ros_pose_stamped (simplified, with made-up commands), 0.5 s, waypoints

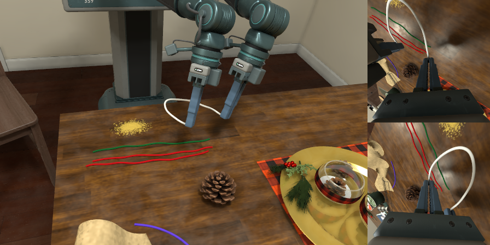R 779 1 90, 33 -24 -91, -74 54 -41, 4. L 765 99 89, 21 -33 -92, -47 79 -39, 3. Camera 1261 -184 542, -71 25 -66, 26 96 8
right_pose: {position: {x: 0.7794, y: 0.0008, z: 0.0901}, orientation: {x: -0.443, y: 0.872, z: -0.185, w: 0.098}}
right_gripper: {position: 0.0035}
left_pose: {position: {x: 0.7645, y: 0.0991, z: 0.0885}, orientation: {x: -0.263, y: 0.944, z: -0.193, w: 0.059}}
left_gripper: {position: 0.0035}

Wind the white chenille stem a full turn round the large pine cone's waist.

right_pose: {position: {x: 0.7475, y: 0.0188, z: 0.0930}, orientation: {x: -0.595, y: 0.772, z: -0.170, w: 0.144}}
right_gripper: {position: 0.0000}
left_pose: {position: {x: 0.7958, y: 0.0944, z: 0.0929}, orientation: {x: -0.217, y: 0.950, z: -0.217, w: 0.054}}
left_gripper: {position: 0.0000}
